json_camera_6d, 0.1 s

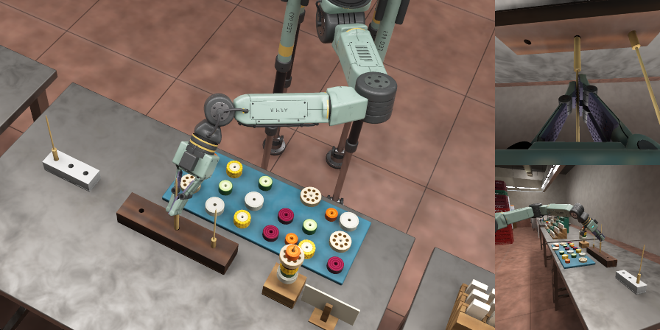R -167 96 1561, -42 89 16, 85 45 -28, 2. Base. Camera 1457, 8 -60 -80
{"arm": {"position": [-0.167, 0.096, 1.561], "rotation": [0.321, -0.015, 0.947, 0.847, 0.451, -0.280], "gripper": 0.002}, "base": [0.000, 0.000, 0.000]}

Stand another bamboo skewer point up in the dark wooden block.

{"arm": {"position": [-0.167, 0.099, 1.566], "rotation": [0.320, -0.015, 0.947, 0.847, 0.452, -0.279], "gripper": 0.000}, "base": [0.000, 0.000, 0.000]}
